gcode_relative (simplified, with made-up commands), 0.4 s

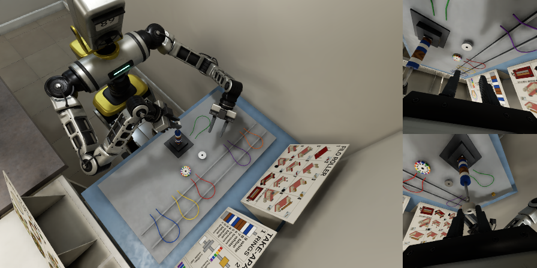R 409 26 239, 31 53 -79, -87 50 0, 25. L 532 143 169, 24 -66 -71, 94 35 0, 42. Base. Camera 734 -232 984, -26 35 -90, 72 69 6

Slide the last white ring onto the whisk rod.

T1 G91 G1 X0.1 Y0.5 Z-25.5 A0.0 B0.0 C0.0 S0.2
